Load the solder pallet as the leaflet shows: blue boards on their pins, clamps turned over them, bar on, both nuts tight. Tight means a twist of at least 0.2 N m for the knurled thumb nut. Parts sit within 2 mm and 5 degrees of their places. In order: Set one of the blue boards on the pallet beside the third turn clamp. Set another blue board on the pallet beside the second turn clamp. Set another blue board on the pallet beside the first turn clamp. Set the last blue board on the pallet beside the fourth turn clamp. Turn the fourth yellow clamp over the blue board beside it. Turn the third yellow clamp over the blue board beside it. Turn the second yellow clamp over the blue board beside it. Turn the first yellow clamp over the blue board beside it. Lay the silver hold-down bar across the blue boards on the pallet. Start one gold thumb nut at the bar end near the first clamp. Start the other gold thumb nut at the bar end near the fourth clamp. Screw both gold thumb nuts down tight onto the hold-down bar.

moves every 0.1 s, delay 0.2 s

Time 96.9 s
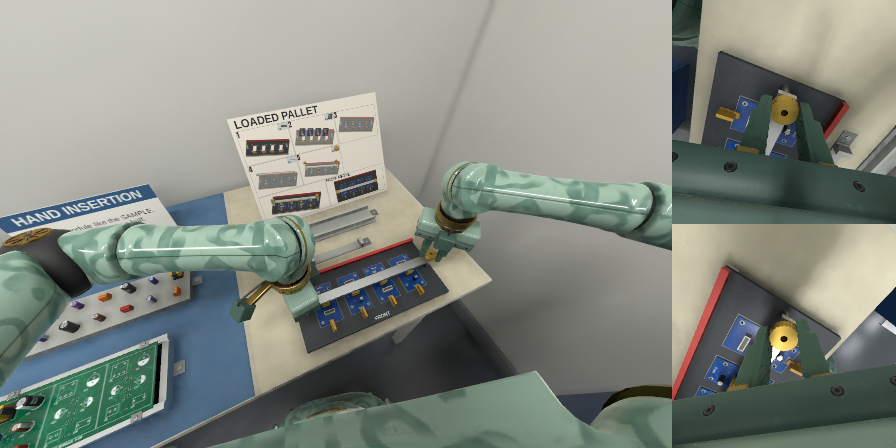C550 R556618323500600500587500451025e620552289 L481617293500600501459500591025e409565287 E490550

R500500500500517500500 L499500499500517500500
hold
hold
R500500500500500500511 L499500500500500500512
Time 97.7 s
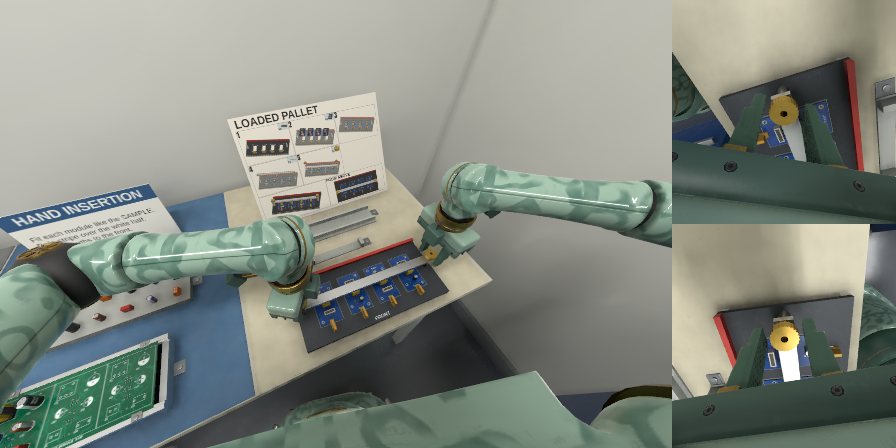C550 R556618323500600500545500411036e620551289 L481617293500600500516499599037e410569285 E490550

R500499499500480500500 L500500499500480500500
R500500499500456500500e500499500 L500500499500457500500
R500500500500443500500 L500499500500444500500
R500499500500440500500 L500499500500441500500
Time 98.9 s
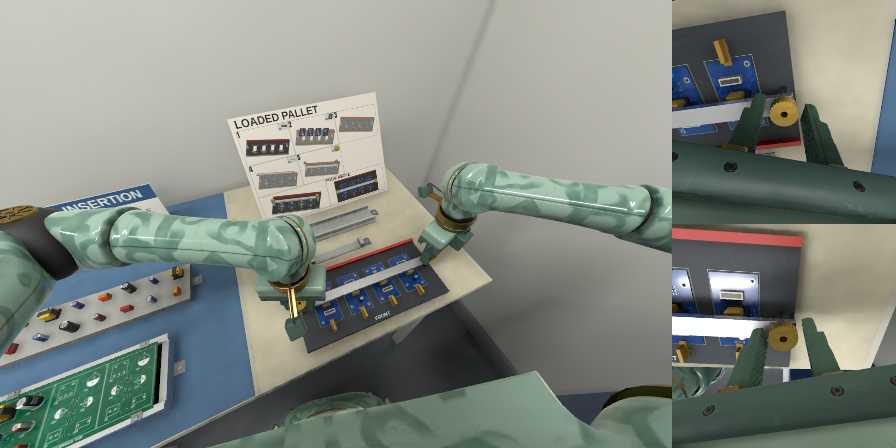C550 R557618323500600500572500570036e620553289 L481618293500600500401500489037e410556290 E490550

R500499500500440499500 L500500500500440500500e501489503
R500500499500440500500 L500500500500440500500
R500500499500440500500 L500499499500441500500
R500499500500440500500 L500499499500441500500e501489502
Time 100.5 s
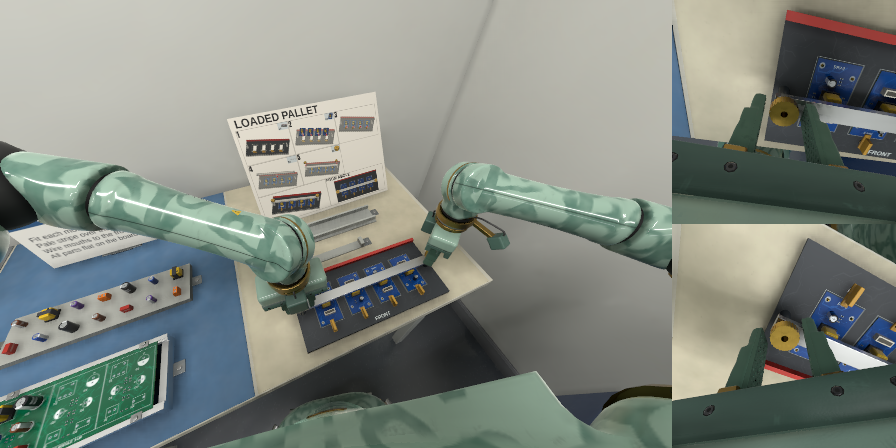C550 R557618323500600500449500414036e620560287 L481617292500600500594500533037e414536294 E490550

R500500500500501500484 L500499500500501500483
hold
R500500499
hold
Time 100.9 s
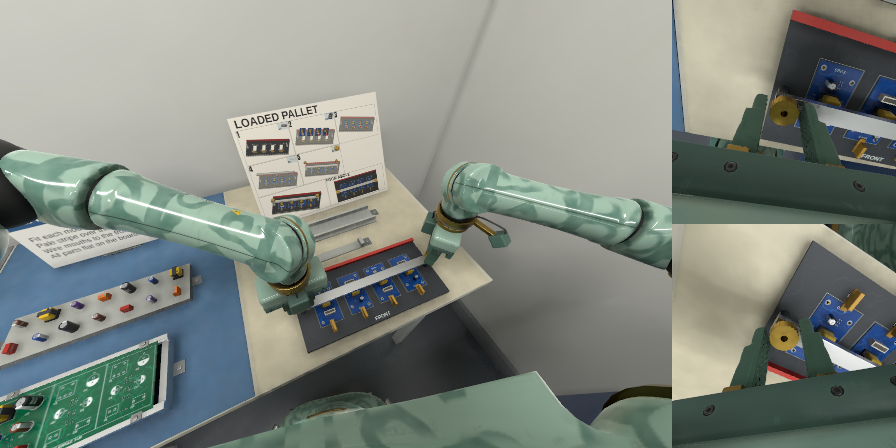C550 R556618323500600500455500410030e620560287 L481617292500600500592500540034e414536294 E490550

R500500499500500500491 L500499499500500500492
hold
R500500499500501500500 L500499499500502500500
R500500499500519500500 L500499499500520500500
R500500499500543500500 L500499500500542500500
R500500499500556501500 L500499500500555500500
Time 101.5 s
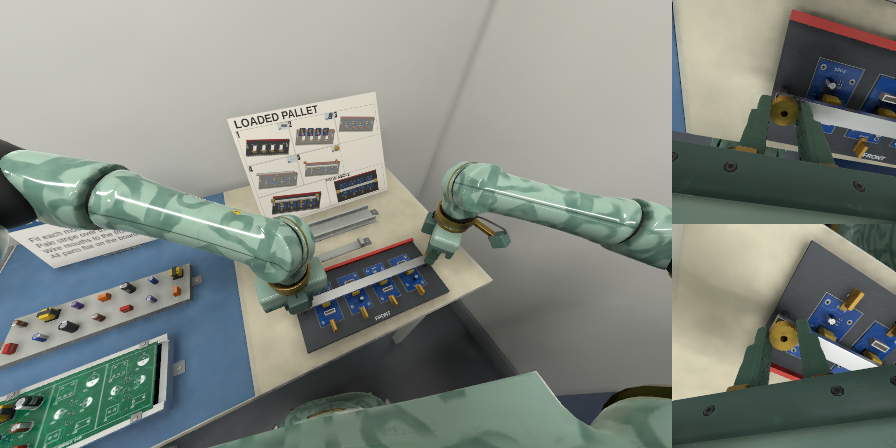C550 R556618322500600500452500412026e620560287 L481617292500600500593500536026e414536294 E490550

R500500499500558501500 L500499500500559501500e496513498
R500500499500558501500 L501499500500559501500
R500500499500559500500 L501499500500559500500
R500500499500559501500 L501499499500559500500
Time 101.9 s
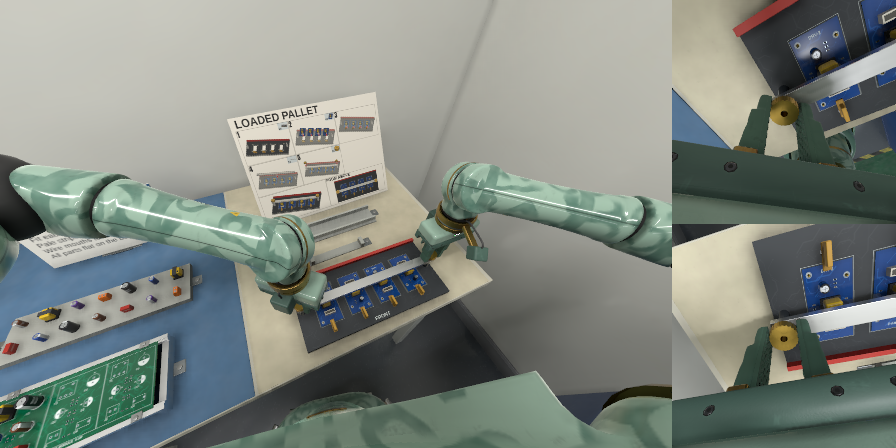C550 R556618323500600500404500474026e620559287 L481618292500600500591500457026e412541293 E490550

R500500499500559501500 L501499499500559500500
R500500499500559500500 L501499499500559500500e497514498
R500500499500559500500 L501499499500559500500
R500500499501559501500e501493501 L501499499500559500500
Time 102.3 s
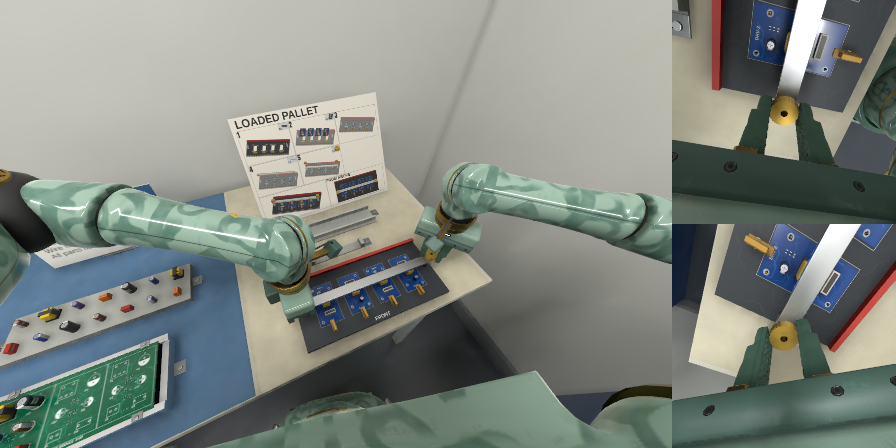C550 R557618323500600500412500547026e620557287 L481618292500600500536500407026e411545292 E490550

R500500499501559501500 L501499499500558500500
R500500499500559500500 L501499499500559500500
R500500499500559500500 L501499498500559500500
R500500499500559501500 L501499498500559500500e500514497
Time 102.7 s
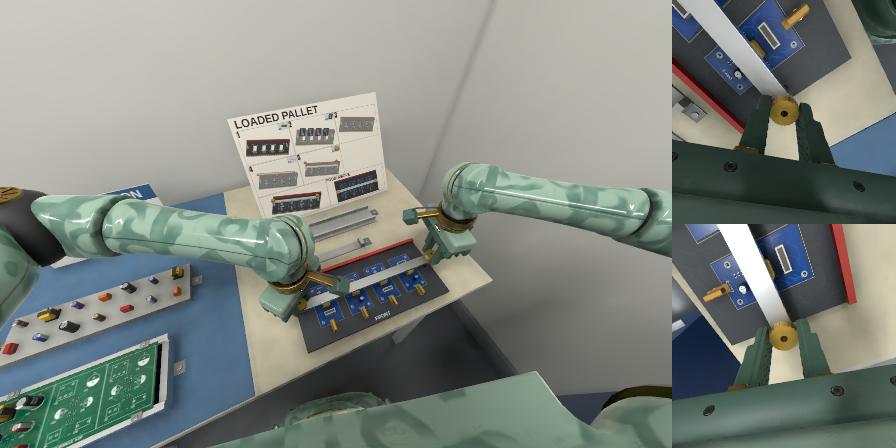C550 R556618323500600500480500598026e620555288 L481618293500600500453500412026e410551291 E490550

R500500499500558501500 L501499498500558501500
R500500499500549500500 L500499498500549501500
R500500499500536500500 L500499498499537500500
R500500499500529500500 L500499498499530500500
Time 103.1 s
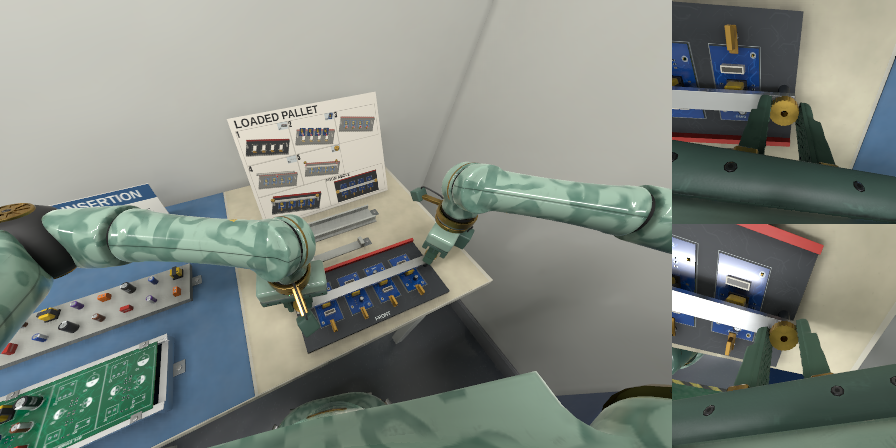C550 R556618322500600500569500573026e620553288 L481617293500600500401500488026e410556290 E490550

R500500499500528500500 L500499498500528500500
R500500499500528500500 L500499498500528500500e500509497
R500500499500528500500 L500499498500527500500
R500500499500528500500 L500499498500527500500
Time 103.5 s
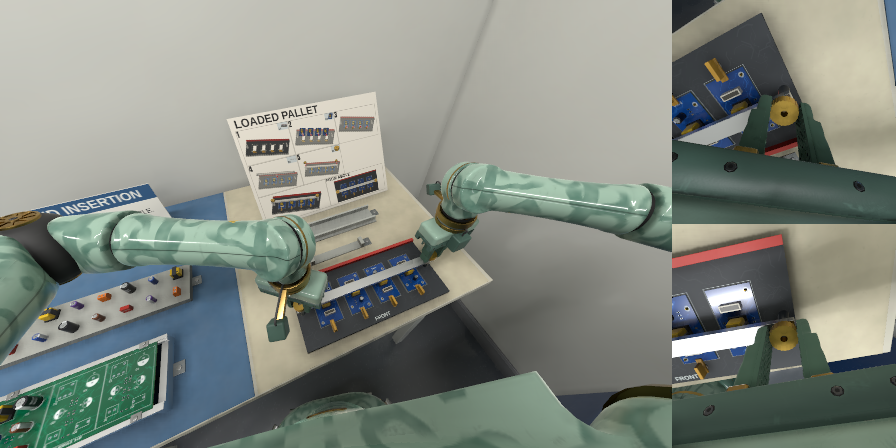C550 R556618323500600500593500536026e620553289 L481617293500600500406500533026e410558289 E490550

R500500499500528500500 L499499499500528500500
R500500499501528500500 L499499499500528500500
R500500499501528500500 L499499499500527501500
R500499500500497500500 L500500499500497500500
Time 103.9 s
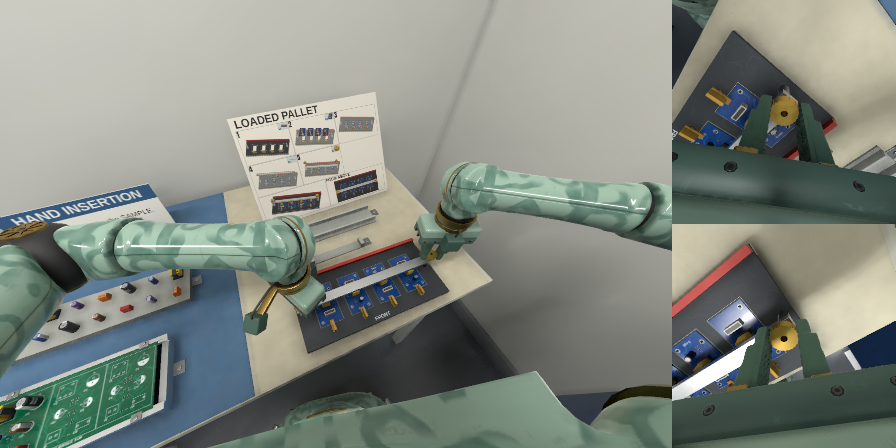C550 R556618323500600500600500501026e620552289 L481618293500600500423500564026e409562288 E490550

R500499500
hold
hold
hold
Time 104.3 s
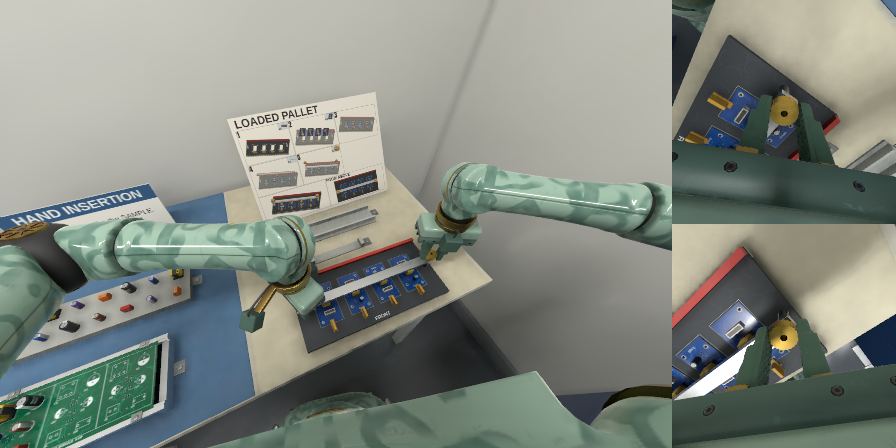C550 R556618323500600500600500493026e620552289 L481618293500600500428500570026e409562288 E490550

L499500499500510500500
L499500499499521500500
L499500499499527501500
L499500499500528501500
L499500500500528500500e500510496
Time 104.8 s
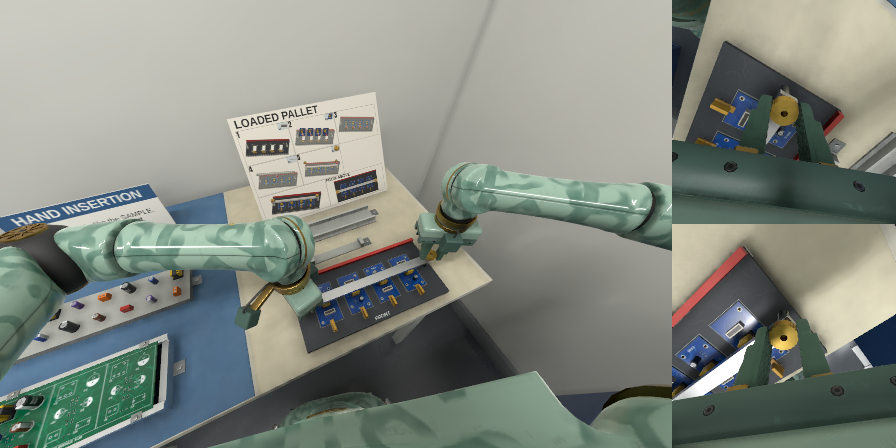C550 R556618322500600500600500493026e620552289 L481618293500600500435500576026e409563288 E490550

L499500500500528500500
L499500500500528500500
L499500500500528500500
L499500500500529500500
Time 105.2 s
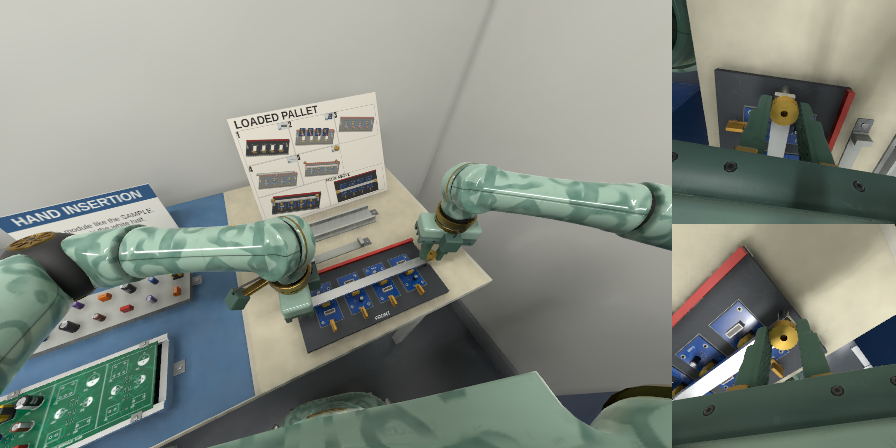C550 R556618323500600500600500494026e620552289 L481618293500600500476500597026e410566287 E490550

L499500500500527500500
L499500500500517500500
hold
L500500500500499500500
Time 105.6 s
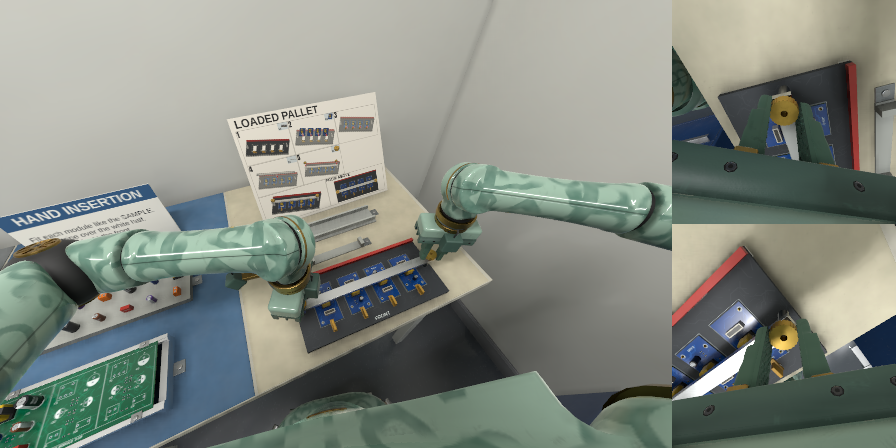C550 R556618323500600500600500494026e620552289 L481618293500600500511500599026e410568286 E490550

hold
hold
hold
hold
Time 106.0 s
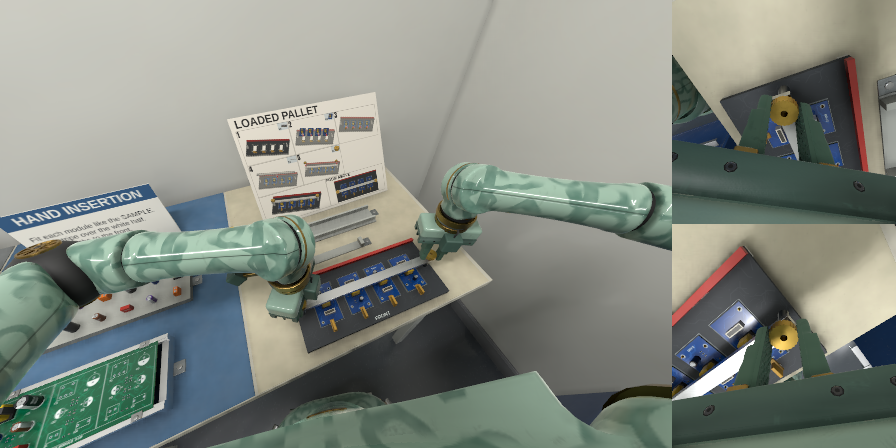C550 R556618323500600500600500494026e620552289 L481618293500600500519500598026e410568286 E490550

R500500500500508500500 L500500500500508500500
R500500500500516500500 L500500500500515500500
R500500499500519500500 L500500500500520500500
R500500499500518500500 L500500500500519500500
R500500499500511500500 L500500500500512500500
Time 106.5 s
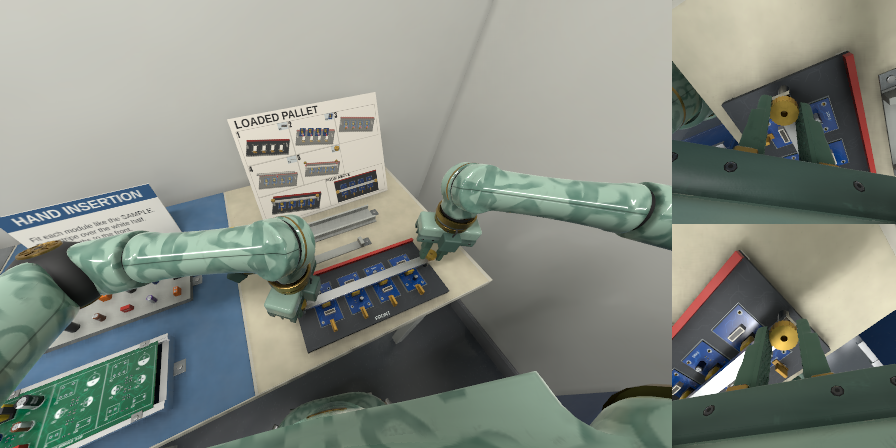C550 R556618323500600500599500483026e620552289 L481618293500600500528500596026e410569286 E490550

R500499500500504500500 L500500500500505500500
R500499500500501500504
hold
hold
